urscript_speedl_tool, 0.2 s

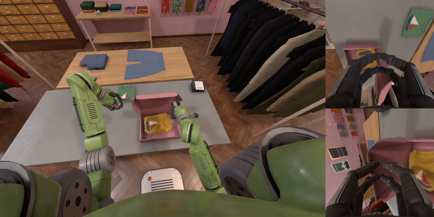R 75 528 378, -15 46 88, -2 88 -47, 1, tips 19 -7 146, 18 10 146, -18 7 147, -18 -8 146. L -267 534 389, 20 94 28, -18 -25 95, 0, tips 18 8 143, 18 -3 143, -18 -6 142, -18 6 142. Base. Camera 830, 0 83 56, 100 0 0

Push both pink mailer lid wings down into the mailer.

speedl(in_tool([0.115, -0.019, 0.001, -0.53, -0.07, 0.05]), a=5) # right
rq_move(255) # right
set_thumb([0.000, 0.006, 0.000]) # right
set_index([0.000, -0.005, 0.000]) # right
set_middle([0.000, 0.000, 0.000]) # right
set_ring([0.000, 0.011, 0.000]) # right
speedl(in_tool([0.000, 0.000, 0.000, 0.00, 0.00, 0.00]), a=5) # left
rq_move(255) # left
set_thumb([0.000, -0.066, -0.056]) # left
set_index([0.000, 0.075, -0.085]) # left
set_middle([0.000, 0.077, -0.087]) # left
set_ring([0.000, -0.076, -0.087]) # left
set_base([0.000, 0.000, 0.00])
